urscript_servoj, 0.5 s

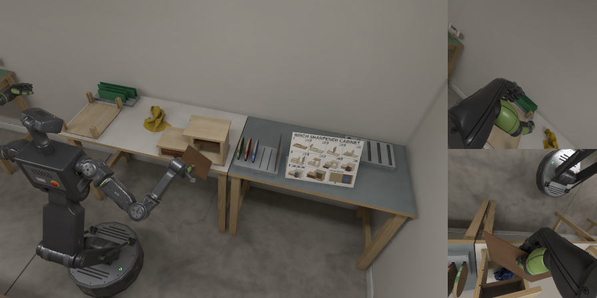R joints -41 57 77 100 -93 92 9, 299 -639 209, 89 -25 -38, -24 46 -85, 0, tips 14 38 124, 20 51 124, 4 51 125, -12 50 121, -27 51 108. L joints -7 69 62 123 83 -69 90, 398 407 460, 67 -69 -26, -72 -70 -2, 60, tips 15 -10 124, 21 -85 126, 4 -84 126, -13 -85 122, -28 -87 109. Torso joints 460. Base. Camera -750 -1118 1528, 67 19 -71, 28 -96 1
servoj([-0.7148, 0.9964, 1.3504, 1.7406, -1.6296, 1.6126, 0.1597]) # right
rq_move(255) # right
set_thumb([0.014, 0.038, 0.124]) # right
set_index([0.020, 0.051, 0.124]) # right
set_middle([0.004, 0.051, 0.125]) # right
set_ring([-0.012, 0.050, 0.121]) # right
set_little([-0.027, 0.051, 0.108]) # right
servoj([-0.1298, 1.2023, 1.0867, 2.1404, 1.4527, -1.2102, 1.5713]) # left
rq_move(97) # left
set_thumb([0.015, -0.010, 0.124]) # left
set_index([0.021, -0.085, 0.126]) # left
set_middle([0.004, -0.084, 0.126]) # left
set_ring([-0.013, -0.085, 0.122]) # left
set_little([-0.028, -0.087, 0.109]) # left
set_torso([0.460])
set_base([0.000, 0.000, 0.0000])

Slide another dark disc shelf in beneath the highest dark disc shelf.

servoj([-0.7608, 1.0020, 1.2935, 1.8463, -1.8397, 1.4924, -0.0098]) # right
set_thumb([0.012, 0.067, 0.109]) # right
set_index([0.019, 0.032, 0.114]) # right
set_middle([0.005, 0.044, 0.120]) # right
set_ring([-0.012, 0.046, 0.120]) # right
set_little([-0.027, 0.050, 0.108]) # right
rq_move(96) # left
set_middle([0.004, -0.085, 0.126]) # left
